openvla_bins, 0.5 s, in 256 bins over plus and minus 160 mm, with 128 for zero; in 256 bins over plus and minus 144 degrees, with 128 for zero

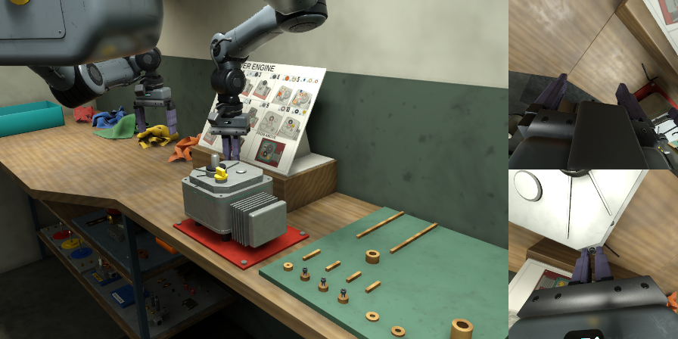R -59 -27 1182, 3 94 34, -98 -4 20, 13. L -291 -121 1325, 4 94 34, 94 8 -34, 94. Base. Camera 521, -4 -94 -34

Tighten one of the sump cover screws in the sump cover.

122 128 127 127 94 116 18 128 128 128 128 128 128 255 128 128 128
